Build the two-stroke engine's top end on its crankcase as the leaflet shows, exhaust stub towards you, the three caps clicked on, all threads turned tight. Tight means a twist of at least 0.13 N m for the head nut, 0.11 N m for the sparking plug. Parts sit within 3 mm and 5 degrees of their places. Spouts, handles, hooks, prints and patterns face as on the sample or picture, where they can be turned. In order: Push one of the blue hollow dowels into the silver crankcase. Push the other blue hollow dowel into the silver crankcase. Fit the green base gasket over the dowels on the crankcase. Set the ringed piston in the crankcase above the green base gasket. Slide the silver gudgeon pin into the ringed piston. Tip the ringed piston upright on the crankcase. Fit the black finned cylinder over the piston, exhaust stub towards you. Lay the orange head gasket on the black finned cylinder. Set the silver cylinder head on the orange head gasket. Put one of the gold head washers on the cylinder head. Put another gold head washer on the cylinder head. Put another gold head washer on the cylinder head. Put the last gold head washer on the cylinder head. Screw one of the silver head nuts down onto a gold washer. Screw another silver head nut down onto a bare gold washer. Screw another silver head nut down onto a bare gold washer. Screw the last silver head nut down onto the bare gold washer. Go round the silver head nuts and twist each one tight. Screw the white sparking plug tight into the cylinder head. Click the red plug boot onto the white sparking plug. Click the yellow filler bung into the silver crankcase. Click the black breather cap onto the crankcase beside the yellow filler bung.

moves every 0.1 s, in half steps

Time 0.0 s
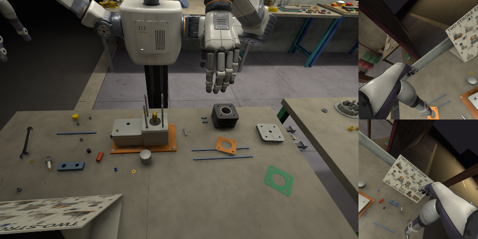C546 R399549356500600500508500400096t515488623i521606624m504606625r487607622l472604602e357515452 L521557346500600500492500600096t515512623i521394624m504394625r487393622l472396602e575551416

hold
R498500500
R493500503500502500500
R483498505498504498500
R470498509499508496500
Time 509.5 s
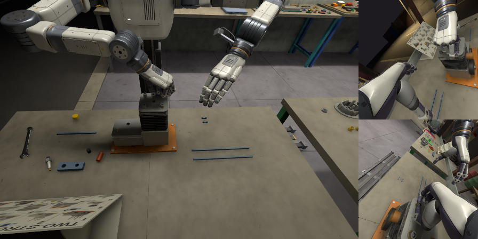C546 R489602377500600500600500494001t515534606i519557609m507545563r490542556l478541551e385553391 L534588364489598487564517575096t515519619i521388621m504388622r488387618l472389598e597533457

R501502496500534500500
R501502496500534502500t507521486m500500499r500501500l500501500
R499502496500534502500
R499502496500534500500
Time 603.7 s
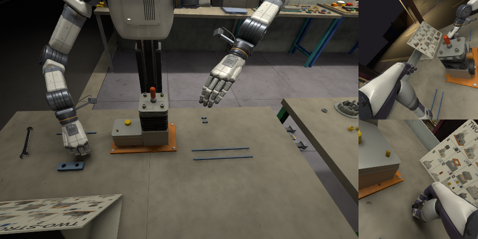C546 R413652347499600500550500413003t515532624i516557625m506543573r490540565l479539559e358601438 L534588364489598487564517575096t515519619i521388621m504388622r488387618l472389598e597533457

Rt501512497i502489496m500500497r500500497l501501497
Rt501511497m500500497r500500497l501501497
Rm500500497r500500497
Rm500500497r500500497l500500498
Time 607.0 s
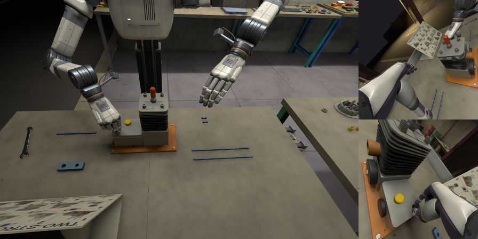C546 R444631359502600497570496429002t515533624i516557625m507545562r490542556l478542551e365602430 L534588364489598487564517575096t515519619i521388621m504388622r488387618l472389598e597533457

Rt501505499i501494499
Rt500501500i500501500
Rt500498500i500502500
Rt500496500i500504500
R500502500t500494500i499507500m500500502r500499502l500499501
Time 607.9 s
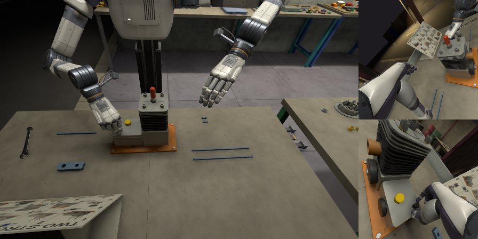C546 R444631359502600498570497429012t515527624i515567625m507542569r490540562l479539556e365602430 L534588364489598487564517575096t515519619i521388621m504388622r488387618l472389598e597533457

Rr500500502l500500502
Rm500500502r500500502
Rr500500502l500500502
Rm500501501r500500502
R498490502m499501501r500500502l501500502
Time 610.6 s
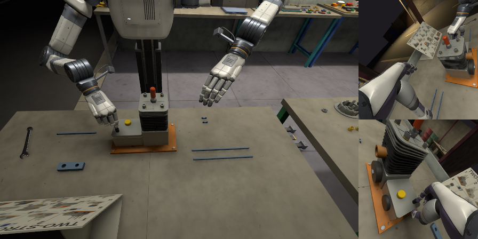C546 R440627364504600495570493429013t515527624i515566626m506543574r490540566l479539559e360601434 L534588365489598486564518575096t515519619i521388621m504388622r488387618l472389598e597533457

R500486500
R502488498i499502500
Ri500492498
Ri501491498
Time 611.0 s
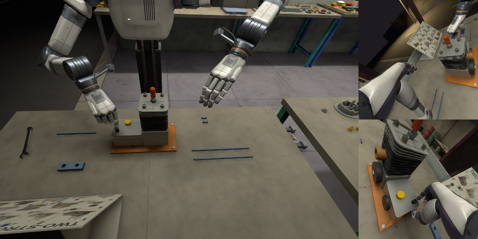C546 R440625364503600497570496429016t515527624i514573627m506543574r490540566l479539559e361600432 L534588364489598487564517575096t515519619i521388621m504388622r488387618l472389598e597533457

Ri501493498
hold
hold
R502500500
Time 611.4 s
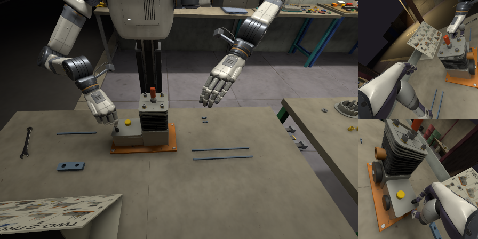C546 R440625364502600498570497429013t515527624i515567625m506543574r490540566l479539559e361600432 L534588364489598487564517575096t515519619i521388621m504388622r488387618l472389598e597533457

hold
R500502498
hold
hold
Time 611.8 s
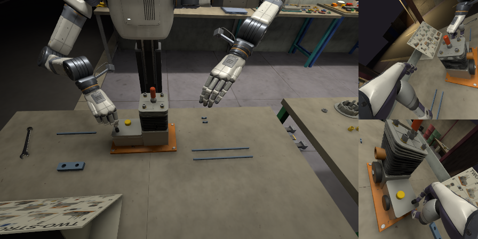C546 R440625363502600498570497429013t515527624i515567625m506543574r490540566l479539559e361600432 L534588364489598487564517575096t515519619i521388621m504388622r488387618l472389598e597533457

R479470506496498497500t500493500i500507500
R455440512495498495500t500482500i500518500
R436430517495496493500
R427436519493496493500
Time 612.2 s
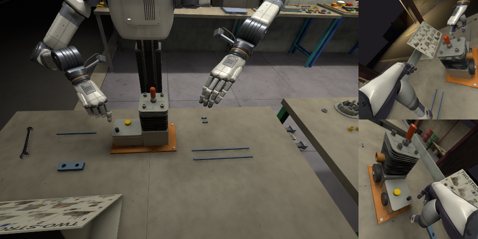C546 R433615365505600495571492430035t515513624i515582625m506543574r490540566l479539559e353595435 L534588364489598487564517575096t515519619i521388621m504388622r488387618l472389598e597533457

R425438519493496493500
R427438519493496493500
R427438519493496493500
R427440519493496493500
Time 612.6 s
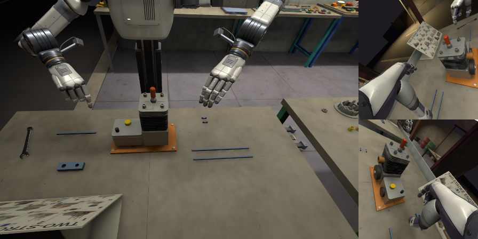C546 R417602369511599489572484433040t515509624i515584625m506543574r490540566l479539559e338583444 L534588364489598487564517575096t515519619i521388621m504388622r488387618l472389598e597533457

R425438519493496493500
R425438519494494491500e446426561
R425438519494494491500e456430563
R430442517495496493500e469448559
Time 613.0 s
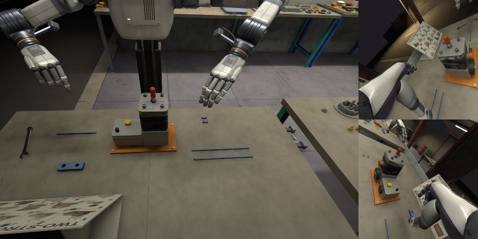C546 R404590373517597485574477436040t515509624i515585625m506543574r490540566l479539559e326568457 L534588364489598487564517575096t515519619i521388621m504388622r488387618l472389598e597533457

R457464510497498495500e488476532
hold
hold
hold
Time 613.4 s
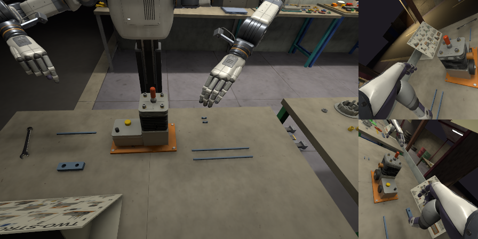C546 R396584374520597483574474438040t515509624i515585625m506543574r490540566l479539559e324565462 L534588364489598487564517575096t515519619i521388621m504388622r488387618l472389598e597533457

hold
hold
hold
hold
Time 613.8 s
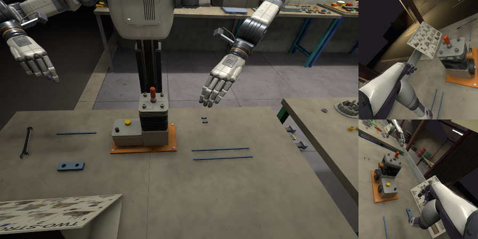C546 R396584374520597483574474438040t515509624i515585625m506543574r490540566l479539559e324565462 L534588364489598487564517575096t515519619i521388621m504388622r488387618l472389598e597533457

hold
hold
hold
hold
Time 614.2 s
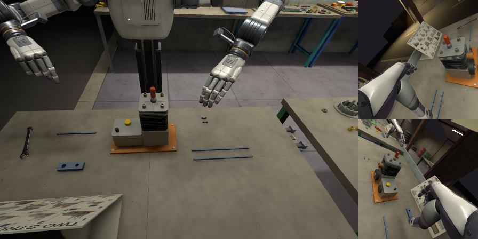C546 R396584374520597483574474438040t515509624i515585625m506543574r490540566l479539559e324565462 L534588364489598487564517575096t515519619i521388621m504388622r488387618l472389598e597533457

hold
hold
hold
hold
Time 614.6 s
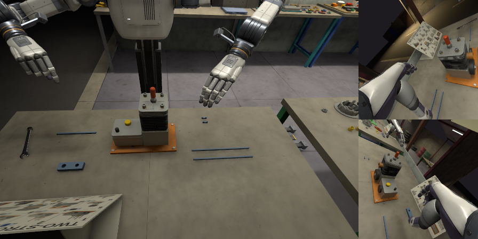C546 R396584374520597483574474438040t515509624i515585625m506543574r490540566l479539559e324565462 L534588364489598487564517575096t515519619i521388621m504388622r488387618l472389598e597533457

done
